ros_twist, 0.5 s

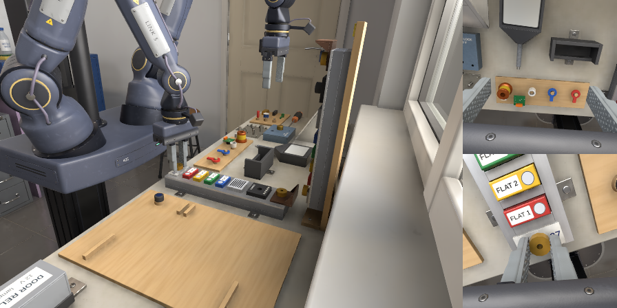R 298 -16 807, 0 1 -100, -28 -96 -1, 22. L 461 245 1003, 0 0 -100, 0 -100 0, 110. Base. Camera 721 -601 1149, -38 83 -40, 90 43 3

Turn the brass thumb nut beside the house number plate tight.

right_twist: {linear: {x: 0.000, y: 0.000, z: 0.002}, angular: {x: 0.00, y: 0.01, z: -1.27}}
right_gripper: {position: 0.037}
left_twist: {linear: {x: 0.000, y: 0.000, z: 0.000}, angular: {x: 0.00, y: 0.00, z: 0.00}}
left_gripper: {position: 0.110}
cmd_vel: {linear: {x: 0.000, y: 0.000}, angular: {z: 0.000}}
